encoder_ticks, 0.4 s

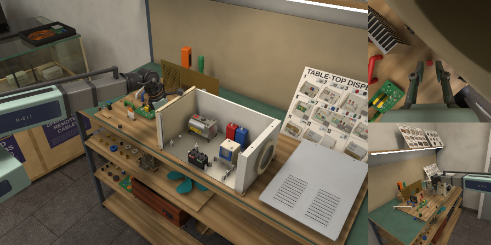R joints 14 85 76 101 -11 -68 33, 720 -210 64, 24 -24 -94, -71 -71 0, 28. Torso joints 701. Base. Camera -33 -926 829, 61 52 -60, 63 -77 -2
2209,3018,76,101,1922,1269,2428,28,701,0,0,2048

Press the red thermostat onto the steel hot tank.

2209,2989,78,103,1920,1297,2433,29,701,0,0,2048
